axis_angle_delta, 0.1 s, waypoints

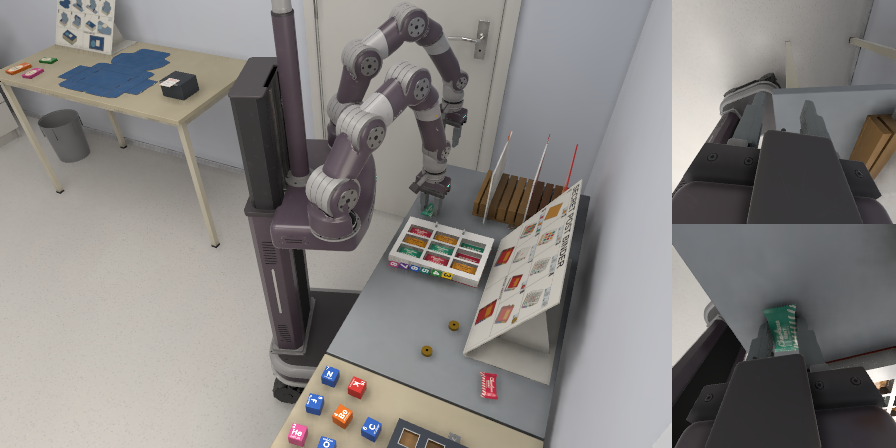R 320 84 12, 1 1 -100, 88 -47 0, 32. L 381 371 82, 0 -1 -100, 84 -55 0, 46. Base. Camera 211 -1128 1016, -12 74 -66, 99 11 -5

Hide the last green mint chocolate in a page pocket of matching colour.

right position: 0.2 -0.1 1.7; rotation: -0.16 0.99 0.01 0.2; gripper: 2.9
left rotation: 0.08 0.17 -0.98 0.4
base: 0.0 0.0 0.0
